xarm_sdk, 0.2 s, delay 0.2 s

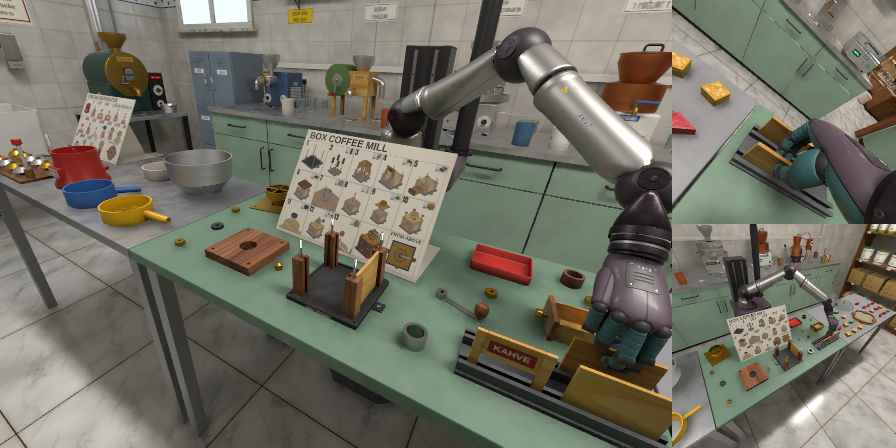R 553 500 83, 0 0 -100, 100 0 0, 6, tips 15 37 125, 23 58 125, 6 57 126, -10 40 66, -21 39 60. Base. Camera 1013 303 419, -78 -43 -45, -50 86 4
arm.set_servo_cartesian([553.3, 499.8, 83.1, -180.0, -0.1, 90.2])
arm.set_gripper_position(53)
arm.move_thumb(15.0, 36.7, 124.8)
arm.move_index(23.4, 57.9, 125.3)
arm.move_middle(5.8, 57.3, 125.5)
arm.move_ring(-9.9, 40.2, 66.0)
arm.move_little(-21.2, 39.0, 59.5)
base.move(0.0, 0.0, 0.0)

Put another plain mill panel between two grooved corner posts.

arm.set_servo_cartesian([553.4, 499.8, 83.3, -180.0, -0.1, 90.2])
arm.set_gripper_position(15)
arm.move_thumb(15.3, 40.3, 123.8)
arm.move_index(23.4, 55.9, 125.3)
arm.move_middle(5.8, 55.1, 124.7)
arm.move_ring(-9.9, 40.2, 66.9)
arm.move_little(-21.0, 39.0, 59.5)
base.move(-0.1, 0.1, 0.0)
